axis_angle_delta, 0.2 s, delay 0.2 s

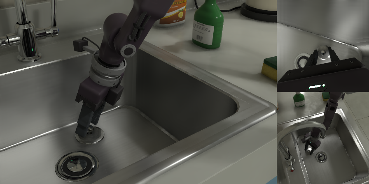R 451 -472 32, 18 -30 -94, -86 -51 0, 42. Camera 716 94 472, -51 -70 -50, -81 58 0

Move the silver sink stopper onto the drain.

position: 0.0 0.0 0.0; rotation: -0.79 -0.52 -0.32 0.1; gripper: 0.2
